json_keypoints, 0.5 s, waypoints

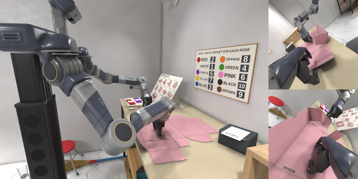R 489 -57 0, 1 0 -100, 8 100 0, 30, tips 16 16 107, 16 78 108, 6 44 74, -10 40 66, -21 39 60. L 502 227 53, 0 -21 -98, 2 98 -21, 30, tips 16 -16 107, 16 -78 107, 6 -44 74, -10 -40 66, -21 -39 59. Base. Camera 229 -733 414, 19 96 -21, 98 -20 -2
{"right": {"points": [488.3, -57.0, 119.6, 487.4, -82.2, -0.3, 491.4, -32.6, -0.5], "thumb": [16.0, 16.1, 107.2], "index": [15.9, 78.0, 107.7], "middle": [6.2, 43.7, 74.3], "ring": [-9.7, 40.2, 66.3], "little": [-21.2, 39.3, 59.9]}, "left": {"points": [502.8, 252.0, 170.0, 502.9, 251.2, 47.5, 501.9, 202.6, 57.9], "thumb": [15.8, -15.9, 106.9], "index": [16.1, -77.6, 107.3], "middle": [6.1, -43.8, 74.2], "ring": [-9.8, -40.2, 65.8], "little": [-20.8, -39.1, 59.4]}, "base": [0.0, 0.0, 0.000]}

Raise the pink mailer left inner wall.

{"right": {"points": [488.4, -57.3, 106.5, 486.0, -87.9, -13.1, 490.8, -29.8, -13.8], "thumb": [18.0, 10.8, 107.7], "index": [13.9, 85.3, 110.4], "middle": [6.3, 43.7, 74.4], "little": [-20.8, 39.2, 59.5]}, "left": {"points": [503.0, 247.3, 131.3, 502.8, 226.3, 10.6, 501.7, 180.4, 28.6], "middle": [6.1, -43.7, 73.5], "ring": [-9.7, -40.5, 66.4], "little": [-21.1, -39.1, 59.5]}}
